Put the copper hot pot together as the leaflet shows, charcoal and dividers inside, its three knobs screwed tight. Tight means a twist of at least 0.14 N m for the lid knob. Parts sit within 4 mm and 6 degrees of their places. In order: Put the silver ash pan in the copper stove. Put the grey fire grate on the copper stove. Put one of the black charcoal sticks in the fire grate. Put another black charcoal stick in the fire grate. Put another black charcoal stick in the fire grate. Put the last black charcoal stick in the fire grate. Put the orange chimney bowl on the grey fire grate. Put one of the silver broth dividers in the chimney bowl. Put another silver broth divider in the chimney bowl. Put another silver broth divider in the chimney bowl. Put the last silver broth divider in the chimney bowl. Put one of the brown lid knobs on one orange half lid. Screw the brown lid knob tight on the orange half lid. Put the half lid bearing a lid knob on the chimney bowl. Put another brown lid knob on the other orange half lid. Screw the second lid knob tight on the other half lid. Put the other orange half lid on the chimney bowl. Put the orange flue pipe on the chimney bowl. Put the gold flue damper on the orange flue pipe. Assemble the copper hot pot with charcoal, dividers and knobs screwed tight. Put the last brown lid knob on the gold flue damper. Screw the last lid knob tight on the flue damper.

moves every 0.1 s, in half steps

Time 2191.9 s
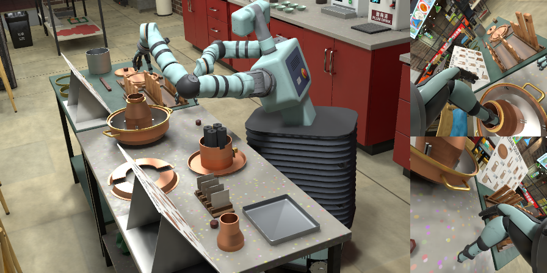C526 R463715784500600500405500532081t513489603i518589604m504590605e506672849 L424661749501600500565500424081t513511603i518411604m503410606e474656680

hold
hold
hold
hold
hold
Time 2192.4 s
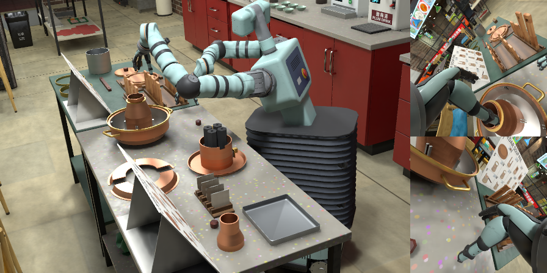C526 R464715784500600500405500532081t513489603i518589604m504590605e506672849 L424661748501600501565500424081t513511603i518411604m503410606e474656680

hold
hold
hold
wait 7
B495506500
B486516500
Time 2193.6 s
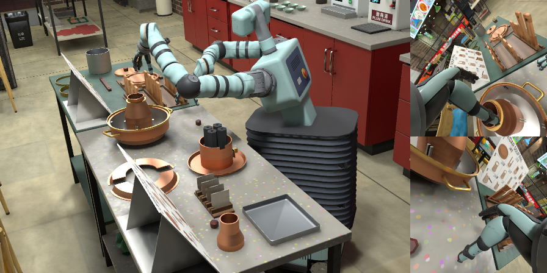C526 R464715783500600499405500532081t513489603i518589604m504590605e506672847 L424661748501600500565500424081t513511603i518411604m503410606e474656678

B479525500
B477528500
B482522500
B491510500
hold
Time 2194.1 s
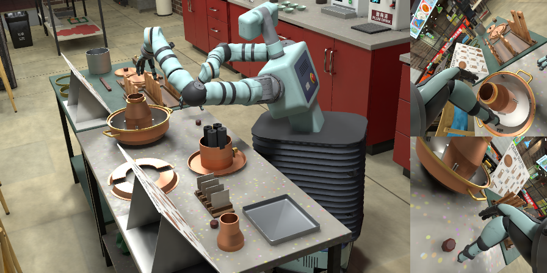C526 R469714767500600501405500532081t513489603i518589604m504590605e511673834 L429661731500600501565501424081t513511603i518411604m503410606e479656665

hold
hold
hold
hold
hold
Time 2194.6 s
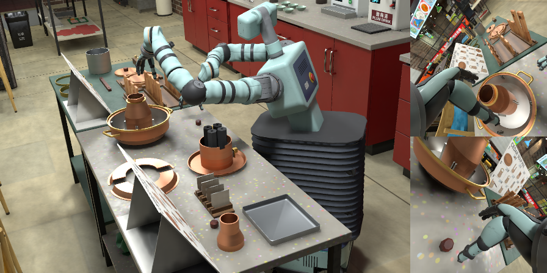C526 R469714768500600500405500532081t513489603i518589604m504590605e511672833 L429661732500600501565500424081t513511603i518411604m503410606e479656664

hold
hold
hold
hold
B502498500
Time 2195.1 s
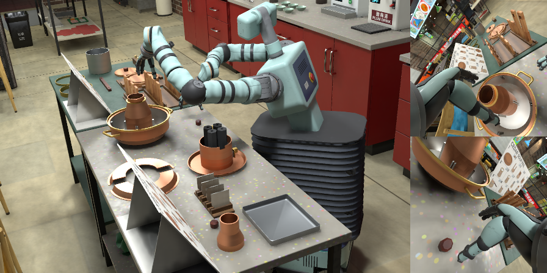C526 R468715769500600500405500532081t513489603i518589604m504590605e511672834 L429661733501600501565500424081t513511603i518411604m503410606e479656665

B510490500
B519481500
B524476500
B522478500
B513487500
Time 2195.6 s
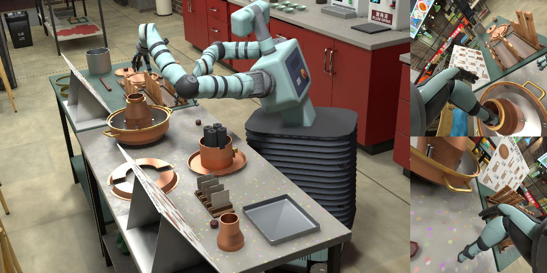C526 R463715783500600499405501532081t513489603i518589604m504590605e506673846 L423661747501600500565499424081t513511603i518411604m503410606e473656677

hold
hold
hold
hold
hold
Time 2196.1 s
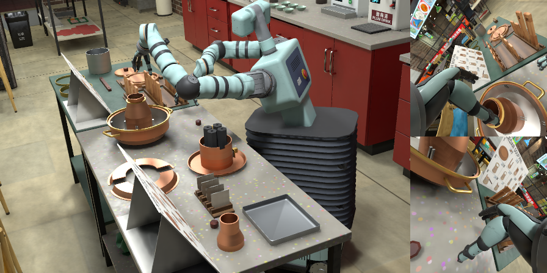C526 R463715782500600500405500532081t513489603i518589604m504590605e505672847 L423661747501600501565500424081t513511603i518411604m503410606e473656678

hold
hold
hold
L504496499
hold
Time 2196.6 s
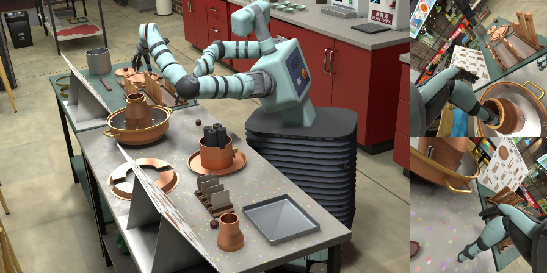C526 R463715782500600500405500532081t513489603i518589604m504590605e505672847 L424661747500600501565500424081t513511603i518411604m503410606e473656678

hold
hold
hold
hold
hold
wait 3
